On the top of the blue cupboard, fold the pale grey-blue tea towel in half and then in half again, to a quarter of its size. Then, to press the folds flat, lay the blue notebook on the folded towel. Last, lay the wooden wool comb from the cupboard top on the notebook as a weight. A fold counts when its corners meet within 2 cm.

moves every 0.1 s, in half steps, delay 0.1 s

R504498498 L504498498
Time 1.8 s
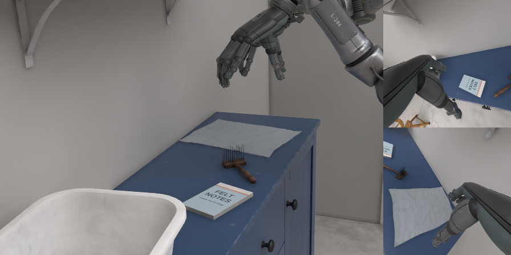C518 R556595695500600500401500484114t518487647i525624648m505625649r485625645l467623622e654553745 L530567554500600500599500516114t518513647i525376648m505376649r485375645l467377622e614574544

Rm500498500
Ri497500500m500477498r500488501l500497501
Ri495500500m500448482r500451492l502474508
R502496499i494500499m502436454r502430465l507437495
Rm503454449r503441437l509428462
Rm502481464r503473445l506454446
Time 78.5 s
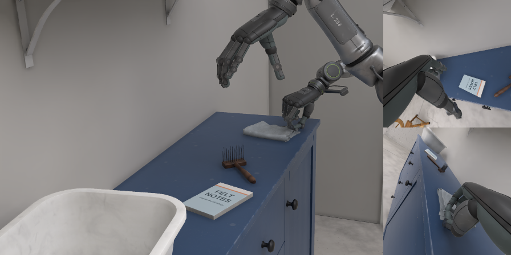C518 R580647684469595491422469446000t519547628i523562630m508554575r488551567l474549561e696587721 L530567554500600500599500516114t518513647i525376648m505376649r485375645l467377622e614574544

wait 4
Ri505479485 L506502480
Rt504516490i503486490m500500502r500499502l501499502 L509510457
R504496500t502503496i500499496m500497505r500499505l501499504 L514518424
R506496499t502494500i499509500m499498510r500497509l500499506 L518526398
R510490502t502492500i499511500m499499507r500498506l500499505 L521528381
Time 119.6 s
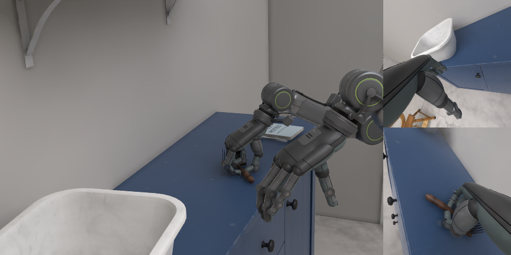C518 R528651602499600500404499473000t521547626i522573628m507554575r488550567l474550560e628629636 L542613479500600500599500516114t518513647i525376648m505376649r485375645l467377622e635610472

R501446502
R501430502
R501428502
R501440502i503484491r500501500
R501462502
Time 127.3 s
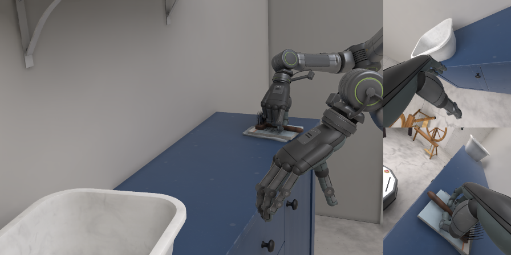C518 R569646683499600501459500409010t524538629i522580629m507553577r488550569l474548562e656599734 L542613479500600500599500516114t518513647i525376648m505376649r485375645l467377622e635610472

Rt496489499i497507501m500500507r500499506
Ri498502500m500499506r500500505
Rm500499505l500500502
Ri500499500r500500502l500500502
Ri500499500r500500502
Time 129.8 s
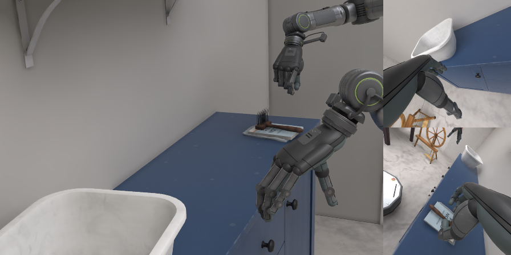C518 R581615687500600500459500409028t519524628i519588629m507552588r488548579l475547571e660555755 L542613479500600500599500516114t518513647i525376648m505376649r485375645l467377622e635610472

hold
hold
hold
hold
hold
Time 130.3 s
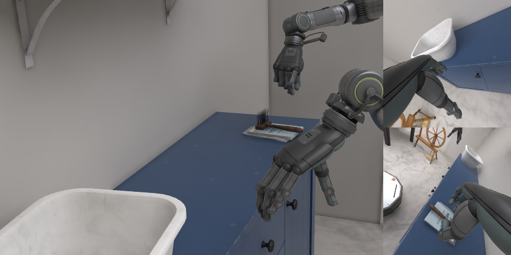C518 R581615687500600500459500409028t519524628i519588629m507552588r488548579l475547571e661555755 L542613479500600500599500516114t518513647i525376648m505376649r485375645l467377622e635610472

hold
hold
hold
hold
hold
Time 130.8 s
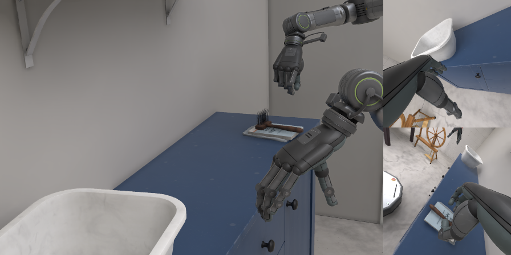C518 R581615687500600500459500409028t519524628i519588629m507552588r488548579l475547571e661555755 L542613479500600500599500516114t518513647i525376648m505376649r485375645l467377622e635610472

done
